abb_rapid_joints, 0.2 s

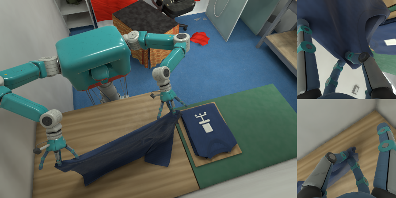R joints 123 70 -117 106 -112 61 68, 592 -339 318, 69 -27 -67, -72 -11 -69, 0, tips 0 -4 123, 75 0 122, 0 9 123, -76 0 121. L joints 91 68 -69 106 -115 72 -117, 595 256 326, 72 0 -70, -70 1 -72, 0, tips 0 5 122, 85 0 118, 0 -9 124, -85 0 118. Torso joints 414. Base. Camera 890 -30 1132, -45 22 -86, 43 90 0
T_ROB_R: MoveAbsJ [123.3,69.7,-116.9,106.0,-111.9,61.1,68.2], vmax, fine, tool0;
T_ROB_R: g_MoveTo 0.0;
T_ROB_R: Set_thumb [0.0,-3.8,123.1];
T_ROB_R: Set_index [74.9,0.0,122.2];
T_ROB_R: Set_middle [0.0,9.3,122.9];
T_ROB_R: Set_ring [-76.2,0.0,121.3];
T_ROB_L: MoveAbsJ [91.1,68.0,-69.1,106.2,-115.4,71.8,-117.0], vmax, fine, tool0;
T_ROB_L: g_MoveTo 0.3;
T_ROB_L: Set_thumb [0.0,5.2,122.0];
T_ROB_L: Set_index [84.7,0.0,117.8];
T_ROB_L: Set_middle [0.0,-8.5,123.8];
T_ROB_L: Set_ring [-84.6,0.0,117.8];
Set_torso [413.6];
Set_base [0.0,0.0,0.0];

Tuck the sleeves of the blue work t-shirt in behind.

T_ROB_R: MoveAbsJ [122.8,70.0,-117.3,109.5,-111.9,63.3,70.1], vmax, fine, tool0;
T_ROB_R: Set_thumb [0.0,26.8,94.1];
T_ROB_R: Set_index [74.8,0.0,122.3];
T_ROB_R: Set_middle [0.0,-31.8,80.3];
T_ROB_R: Set_ring [-75.5,0.0,121.6];
T_ROB_L: MoveAbsJ [89.5,70.0,-69.1,110.0,-113.5,72.7,-115.7], vmax, fine, tool0;
T_ROB_L: g_MoveTo 0.0;
T_ROB_L: Set_thumb [0.0,-24.7,95.8];
T_ROB_L: Set_index [84.8,0.0,117.9];
T_ROB_L: Set_middle [0.0,32.3,80.2];
T_ROB_L: Set_ring [-85.1,0.0,117.4];
Set_base [-0.1,0.0,0.0];
